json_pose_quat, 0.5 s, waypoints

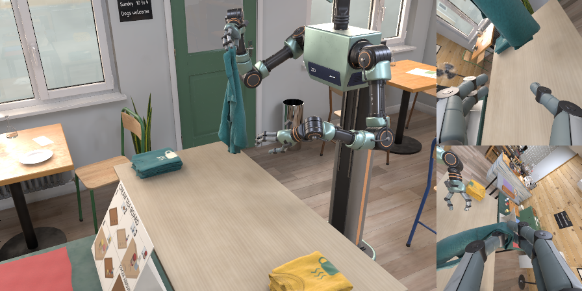R 547 -99 665, 50 77 -41, 64 -1 77, 0, tips 0 -5 146, 12 4 147, -12 6 149. L 519 149 301, 47 -71 -52, -73 2 -68, 71, tips 0 45 145, 12 -43 146, -12 -43 146. Base. Camera 1296 1444 1035, -36 -83 -43, -91 42 -4
{"right": {"position": [0.547, -0.099, 0.665], "rotation": [0.000, -0.456, -0.705, -0.543], "gripper": 0.000, "thumb": [0.000, -0.005, 0.146], "index": [0.012, 0.004, 0.147], "middle": [-0.012, 0.006, 0.149]}, "left": {"position": [0.519, 0.149, 0.301], "rotation": [0.015, 0.500, -0.715, 0.488], "gripper": 0.071, "thumb": [0.000, 0.045, 0.145], "index": [0.012, -0.043, 0.146], "middle": [-0.012, -0.043, 0.146]}, "base": [0.000, 0.000, 0.000]}

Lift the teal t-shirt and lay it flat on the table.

{"right": {"position": [0.550, -0.100, 0.690], "thumb": [0.000, 0.022, 0.130], "index": [0.012, -0.014, 0.137], "middle": [-0.012, -0.018, 0.136]}, "left": {"position": [0.502, 0.175, 0.302], "rotation": [-0.039, 0.382, -0.720, 0.578], "index": [0.012, -0.044, 0.147], "middle": [-0.012, -0.044, 0.146]}}
